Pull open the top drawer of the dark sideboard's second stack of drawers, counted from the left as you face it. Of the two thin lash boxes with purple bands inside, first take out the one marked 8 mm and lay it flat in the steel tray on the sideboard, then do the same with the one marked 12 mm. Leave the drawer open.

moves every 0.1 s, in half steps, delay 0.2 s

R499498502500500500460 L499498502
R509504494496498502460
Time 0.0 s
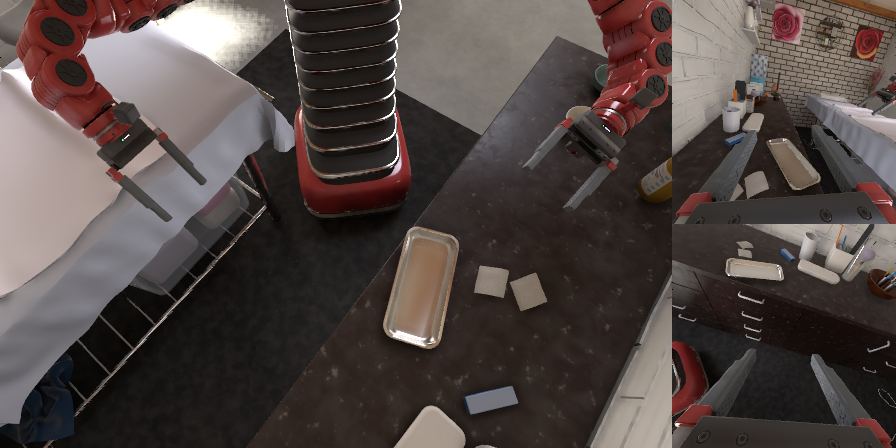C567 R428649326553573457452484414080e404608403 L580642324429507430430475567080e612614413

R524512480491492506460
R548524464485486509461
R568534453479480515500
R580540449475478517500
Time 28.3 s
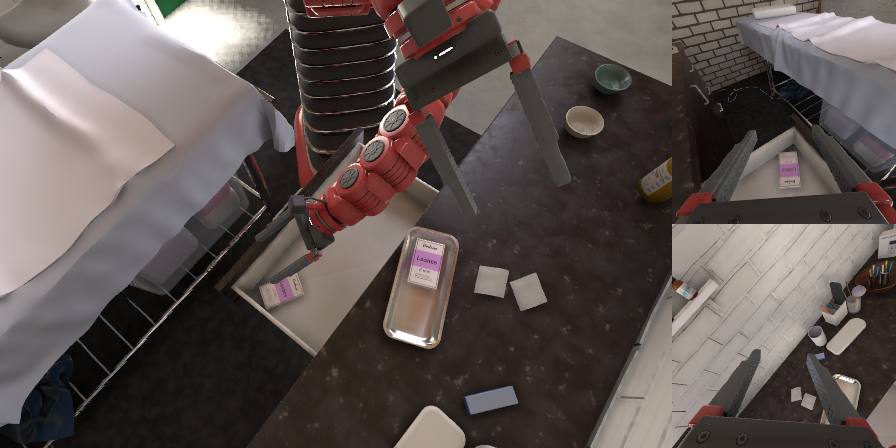C567 R537578288547556431419557491067e497577367 L459675306423556469463500593080e536626370

hold
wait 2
R499500502 L501500503
R499508502e501510498 L501508503e498516499
R499522502e501524498 L501522503e498528499
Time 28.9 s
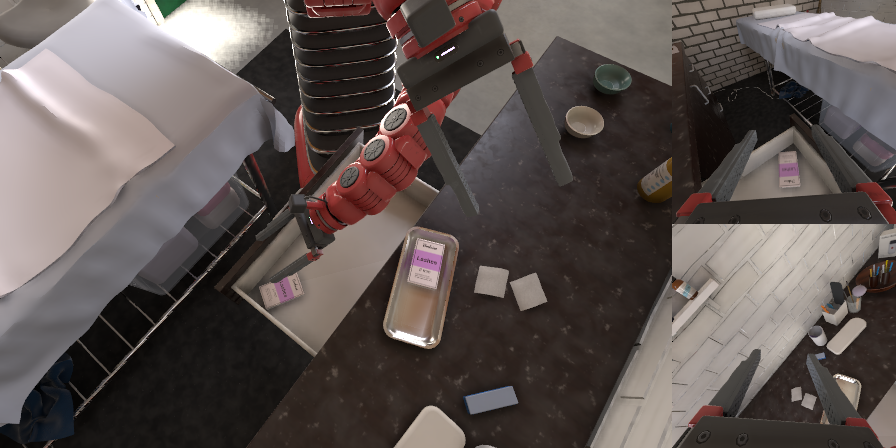C567 R538578288547556431419557491067e498577367 L459675306423556469463500593080e536626370

R500536504e501538498 L498536503e498542499
R499548502e501550498 L499546502e498552499
R499558502e498560499 L499556502e497562501
R499560502e497562498 L499560502e497564501
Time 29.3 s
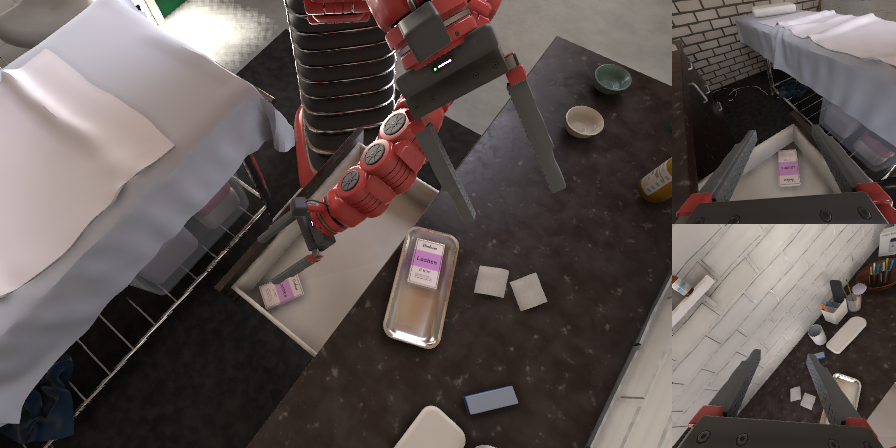C567 R538582288547556431419557490067e498581367 L459679306423556469463500593080e536630370

R500554504e499556497 L501554503e498560499
R500548504e501550498 L502548501e500554500
R500546504e501546498 L502544501e501550498
R499546502e501548498 L499544502e499550497
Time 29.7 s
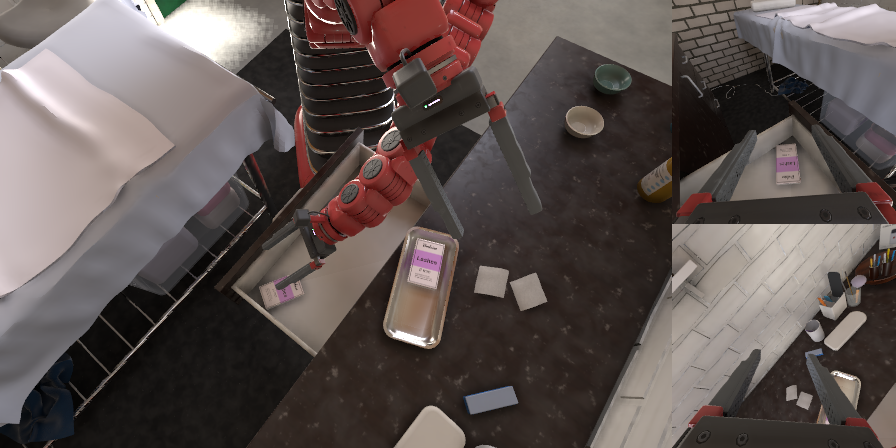C567 R538593288547556431419557490067e497592367 L459691307423556470463500593080e535641370

R499546502e502548497 L499544502e499550497
R499548502e502550497 L499548502e498554499
R499548502e501550498 L502550501e500554500
R499548502e501550498 L501548503e500554500
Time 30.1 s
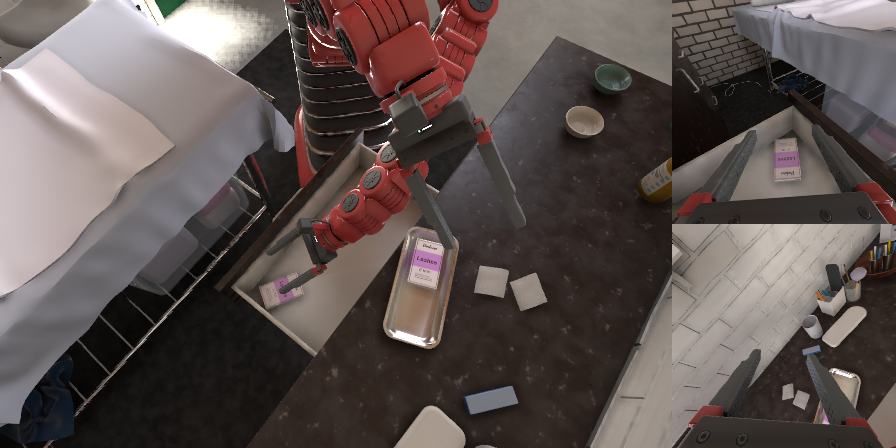C567 R538603289547556431419557490067e497601367 L459700307423556469463500593080e536650370

R501546503e502548497 L501546503e500552500
R501544503e502548497 L499544502e498550499
R499542502e502544497 L499542502e501548498
R498534503e504538498 L499534502e502542497
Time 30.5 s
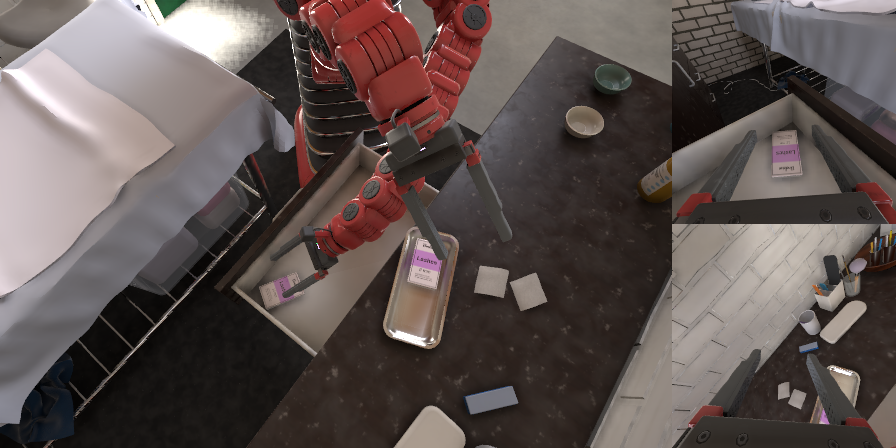C567 R538612288547556431419557490067e497611367 L459709307423556469463500593080e536660370

R498522503 L501522503
hold
hold
hold
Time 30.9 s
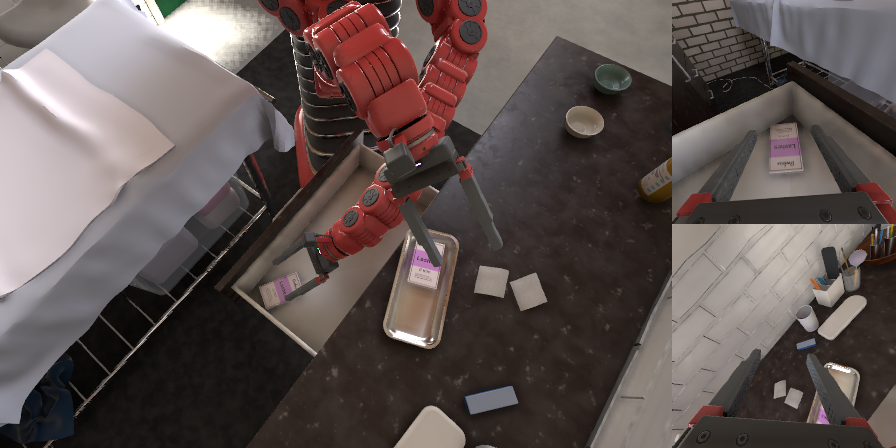C567 R538619289547556432419557491067e498618367 L459716306423556469463500593080e536667370

hold
hold
hold
L498520499499498502500
L496542495
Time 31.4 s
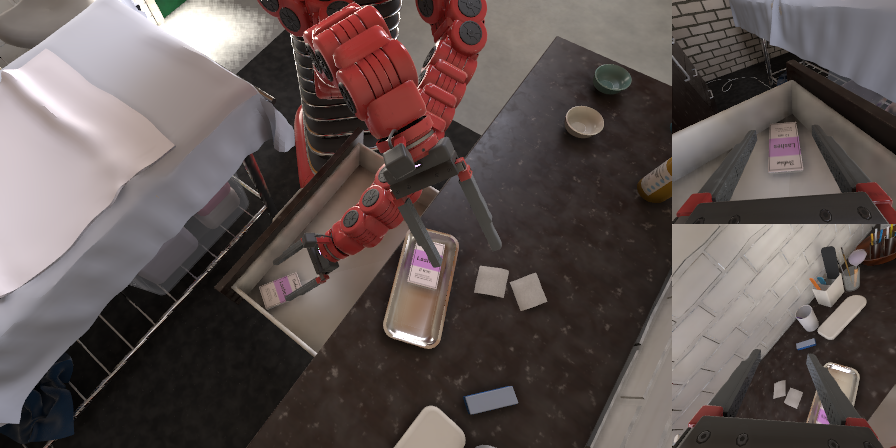C567 R538620289547556431419557490067e498618367 L459717307423556469463500593080e536667370

L493558493
L494556491
L493552496
L494544498
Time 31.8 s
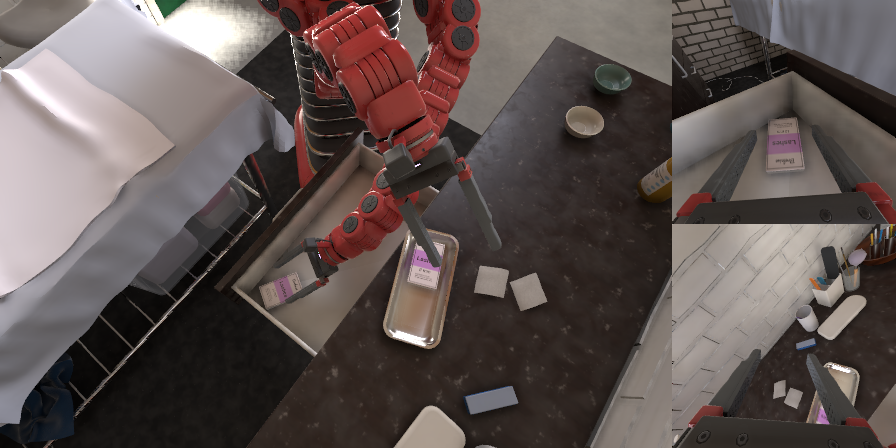C567 R538620289547556431419557491067e498618367 L458722306422555469463499593080e533674370

L497526498
L498510499
hold
R501498503
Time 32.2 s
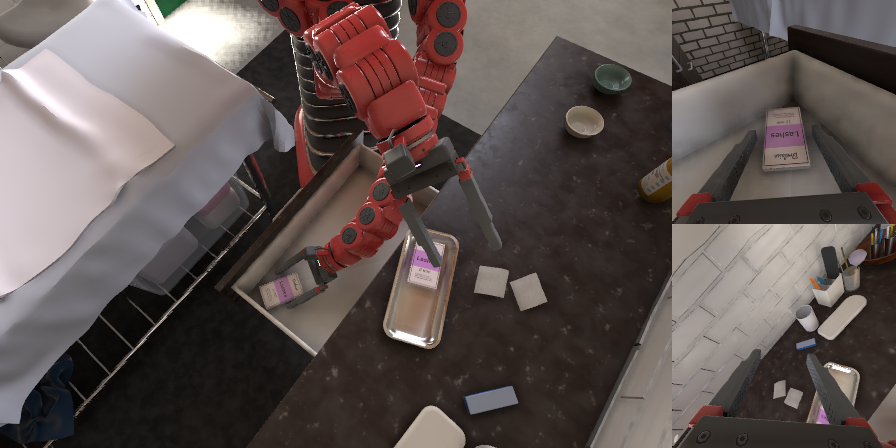C567 R538620289547556431419557490067e498618367 L457732305422555469463500593080e530679370

hold
L501498503500500500460
L501496503500500500460
L501496503500500500460
L501496503500500500460
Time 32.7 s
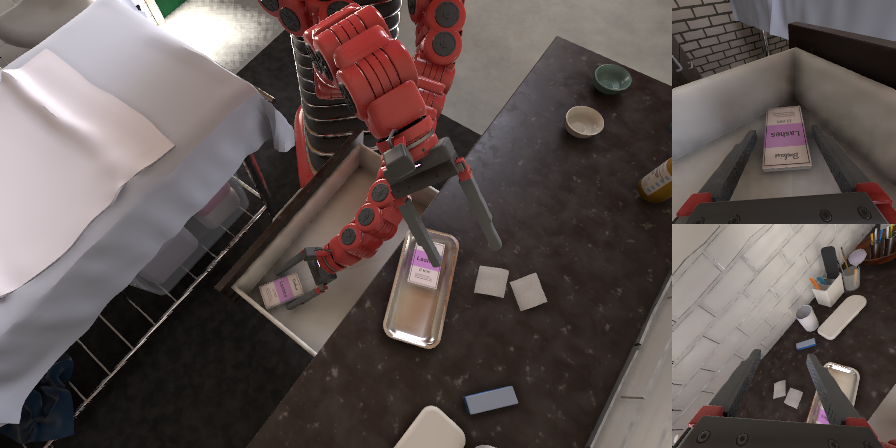C567 R538620289547556431419557491067e498619367 L457732304423555469462500593080e530679369

L501498503500500500460
L499498502500500500490
L499498502500500500490
L501498503500500500490
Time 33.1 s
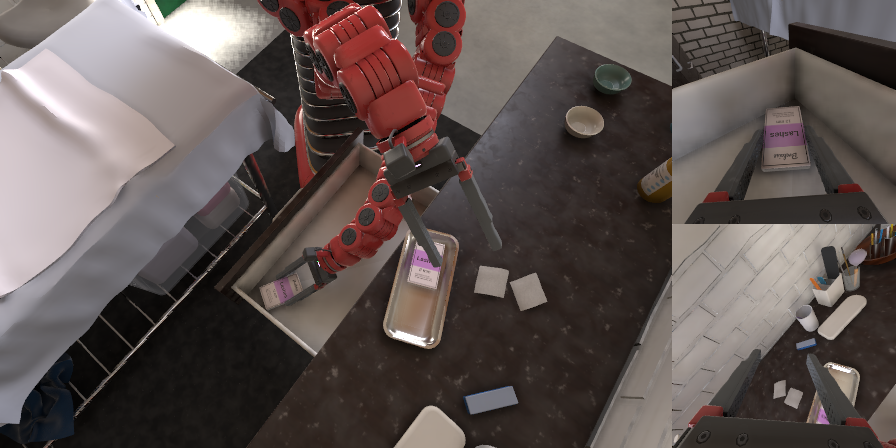C567 R538620289547556431419557491067e498619367 L457732304423555469462500593059e530679369

hold
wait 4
L504474505
L509450508498498499500
L516428508497492501500
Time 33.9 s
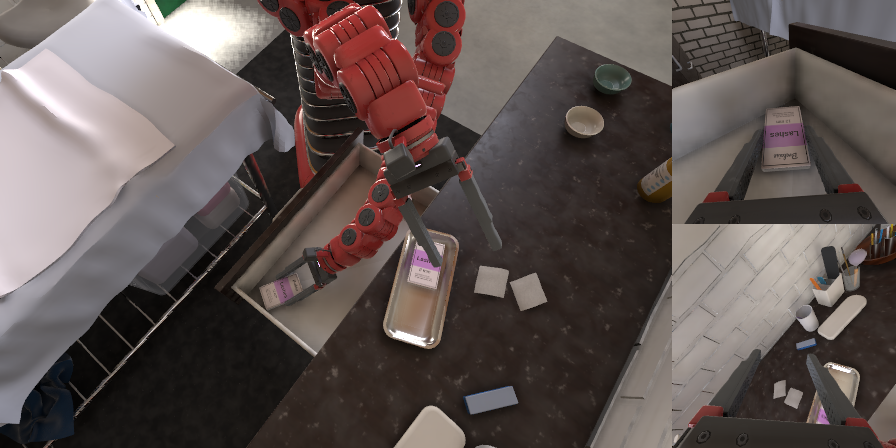C567 R538620289547556431419557490067e498619367 L457732304422555469462500593059e530679369

L521420508496490502500e518482535
L526414504496488502500e496500547
L536402499496484502500e471508557
R499496502 L550394496496478502500
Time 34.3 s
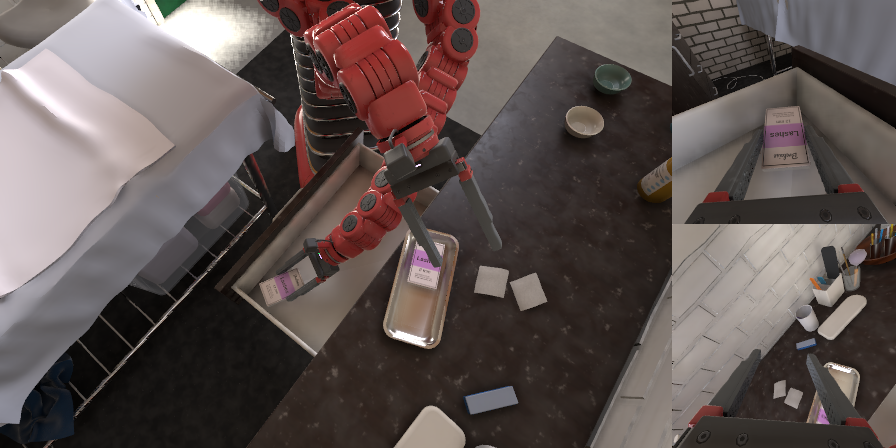C567 R538620289547556431419557491067e498619367 L460722305424555465459501591059e534674373

L560396491495474504500
L567404488496472502500
L577416482497470501500e467486522
Re503502499 L588418480497468501500e481496507
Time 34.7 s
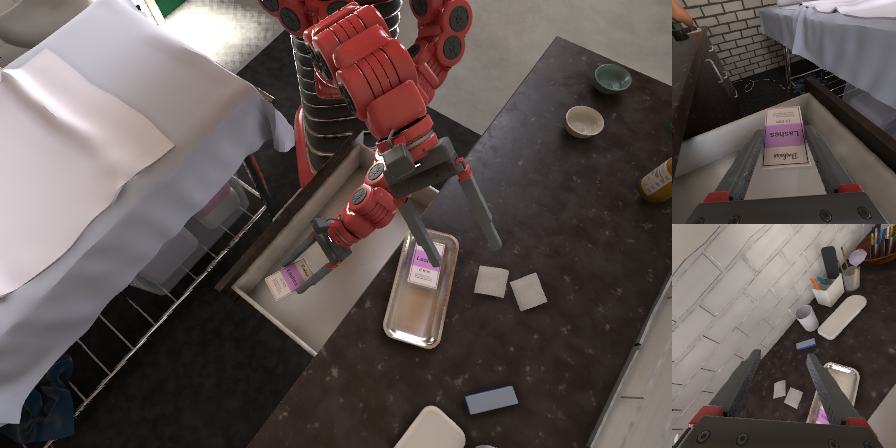C567 R538619289547556432419557490067e498618367 L468702304429552453447503585059e526674385

Re503502499 L599428475497466501500e499502497
L606436470497464501500
L616452466499464502500
R501498503 L621468465499464502500
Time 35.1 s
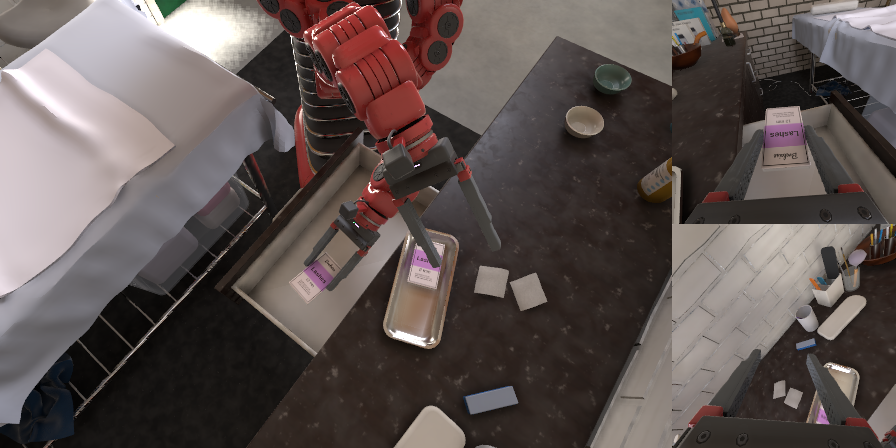C567 R538620288547556431419557490067e498618367 L485687300439550439431503572059e522672388

L627486464502462501500
L628500465504462500500
L620510471507464500500
R499498502 L608518478507466500500
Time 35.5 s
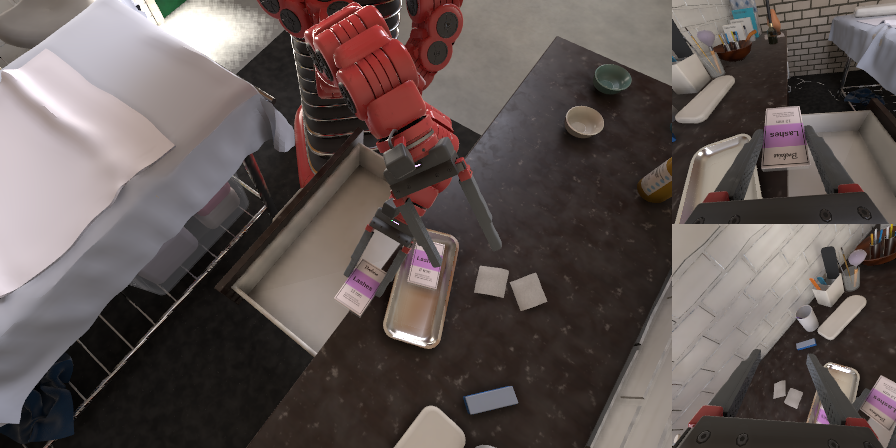C567 R538620289547556431419557491067e498618367 L508681293454549426416502554059e528671386

L583518488506474499500
L554514496506482499500
L528506501504488498500
L513502501504492498500
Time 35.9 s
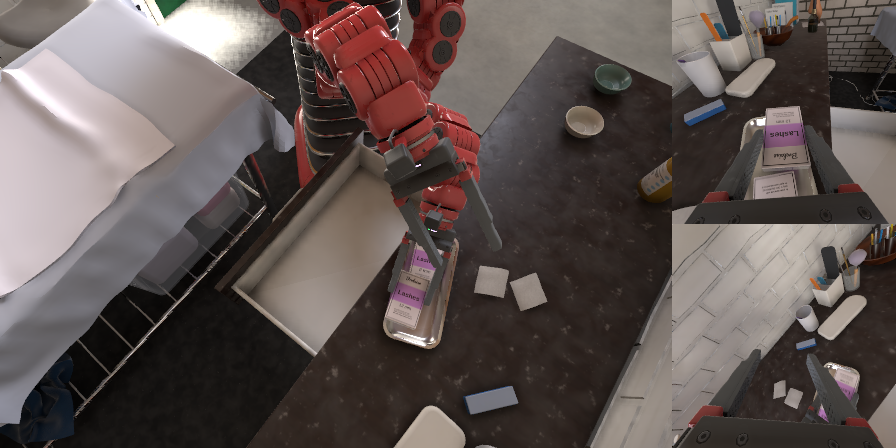C567 R538620288547556431419557491067e498618367 L529684289471553420406500535059e534672384

hold
L502500501
hold
hold
